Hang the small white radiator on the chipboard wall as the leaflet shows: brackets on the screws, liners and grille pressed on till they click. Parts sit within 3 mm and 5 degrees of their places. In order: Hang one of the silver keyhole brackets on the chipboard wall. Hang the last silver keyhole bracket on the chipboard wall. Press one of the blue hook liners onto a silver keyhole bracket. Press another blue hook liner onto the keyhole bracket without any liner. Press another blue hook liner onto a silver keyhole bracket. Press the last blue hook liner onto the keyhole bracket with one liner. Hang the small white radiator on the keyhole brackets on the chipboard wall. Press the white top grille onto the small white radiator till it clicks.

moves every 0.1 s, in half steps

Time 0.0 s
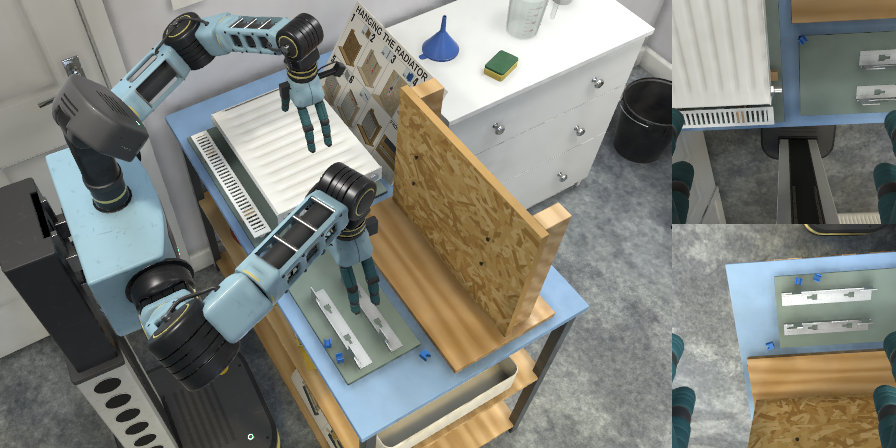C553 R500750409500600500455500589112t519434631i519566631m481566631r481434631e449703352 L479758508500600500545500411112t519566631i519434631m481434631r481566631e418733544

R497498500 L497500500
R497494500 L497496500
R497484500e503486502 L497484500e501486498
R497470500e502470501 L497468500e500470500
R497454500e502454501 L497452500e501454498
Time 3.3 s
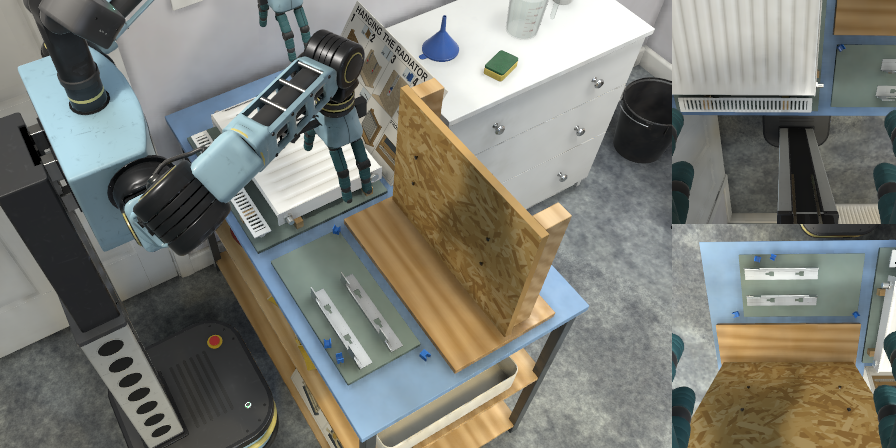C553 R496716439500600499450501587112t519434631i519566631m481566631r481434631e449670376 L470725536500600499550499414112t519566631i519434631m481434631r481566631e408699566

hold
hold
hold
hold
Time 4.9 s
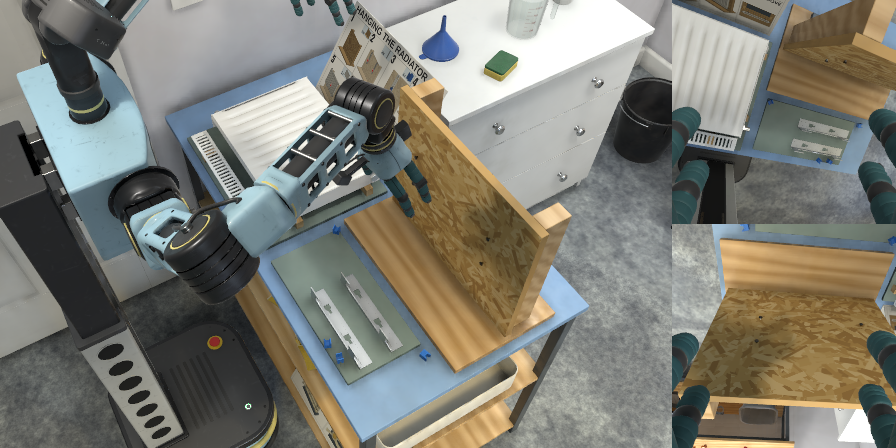C553 R524724438529594520441502581095t519444632i519556632m481556632r481444632e457680370 L492709541531595490574469441097t519557632i519444632m481444632r481556632e407692562

R629522535559474440500t500509499i500492499m500492499r500508499 L568476601452420470500t500498499i500502499m500502499r500498499
R613512539568472442500t500511499i500490499m500490499r500510499 L554500610446420479500t500494498i500505498m500505498r500495498
R595500534576474448500t500513500i500489500m500489500r500511500 L539528613441420488500t500496498i500501497m500501497r500499497
R578490527583478456500t500513500i500488500m500488500r500512500 L526550612439422496500t500499500i500502500m500502500r500498500
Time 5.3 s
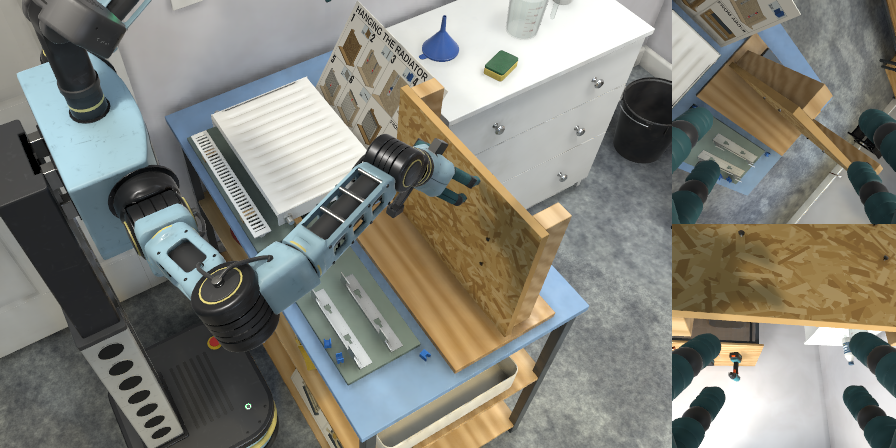C553 R545726445549567556428494569069t519459631i519544631m481544631r481456631e463699362 L503708559550585482585449492083t519550632i519451632m481451632r481549632e407695565

R563480514587488463500t500513500i500488500m500488500r500512500 L512576610435424504500t500487500i500519499m500519499r500480499
R555474498592498469500t500512500i500488500m500488500r500512500e502658486 L499596606433428509500t500491499i500503499m500503499r500497499
R553478477592512478500t500512500i500488500m500488500r500512500e494662500 L481614599433430515500t500497499i500500499m500500499r500500499
R553488459590524487500t500512500i500488500m500488500r500512500 L467628588430434521500t500490499i500514498m500514498r500487498
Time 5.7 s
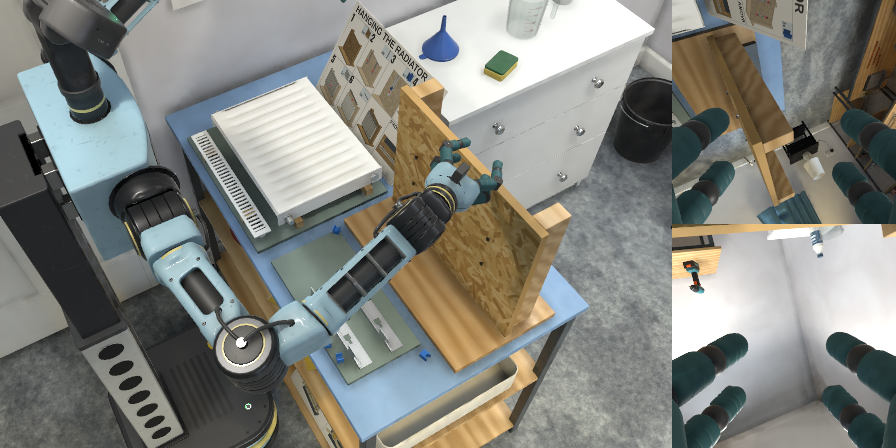C553 R556722447554521581423475558041t519473631i519531631m481531631r481469631e465726358 L505722576556579473579460547066t519541631i519459631m481459631r481541631e404705571

R555504442585536498500t500510500i500488500m500488500r500512500 L453638573429438525500t500499500i500501500m500501500r500499500
R557524430580546507500t500504500i500493500m500493500r500510500 L439646559428440529500t500499500
R557552422573554517500t500503500i500494500m500494500r500506500 L426648544428444532500
R552580421564558528500i500496499m500496499r500503499 L415648532428448535500
